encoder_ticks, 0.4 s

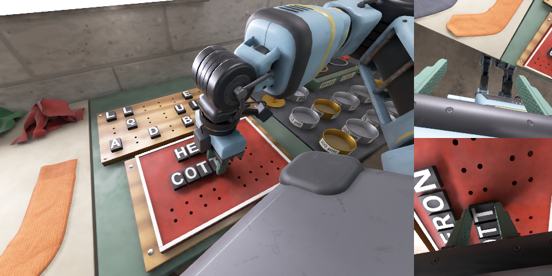R joints 149 52 -106 136 -78 82 2, 376 -200 843, 0 0 -100, -98 19 0, 37. L joints 169 43 -83 103 -47 115 -108, 378 210 1134, 0 0 -100, 0 -100 0, 110. Torso joints 271. Base. Head -38 48. Camera 216 -48 1170, 53 -41 -74, -61 -79 0
3740,2640,840,3594,1156,2976,2072,37,3972,2541,1102,3219,1514,3361,818,110,271,0,0,2048,1617,2594

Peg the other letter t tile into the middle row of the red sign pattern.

3738,2641,840,3592,1158,2975,2069,50,3972,2541,1102,3219,1514,3361,818,110,271,0,0,2048,1617,2594
